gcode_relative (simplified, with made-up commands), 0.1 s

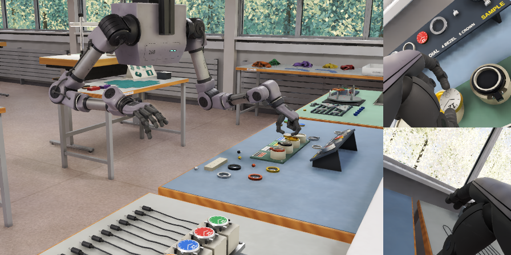R 363 -300 190, 61 13 -78, 79 -16 59, 96, tips 15 -12 123, 26 105 124, 5 106 125, -16 106 122, -40 102 103. L 498 366 66, 0 0 -100, -96 -29 0, 18, tips 16 -23 109, 23 -67 110, 5 -45 63, -12 -42 56, -28 -40 51. Base. Camera 1444 -1272 563, -66 71 -24, 73 68 1

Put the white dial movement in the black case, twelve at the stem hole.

T2 G91 G1 X8.0 Y-16.6 Z-0.4 A0.1 B0.0 C-1.5 S2.5
